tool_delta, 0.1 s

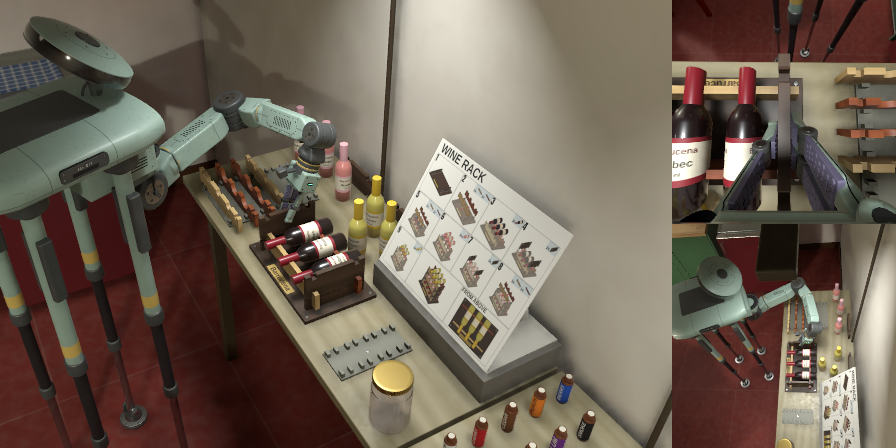R -120 1132 1539, -35 92 -19, -49 0 87, 12. Base. Camera 1238, 1 60 80, 100 -1 0

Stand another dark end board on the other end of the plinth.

R497500507500500500488
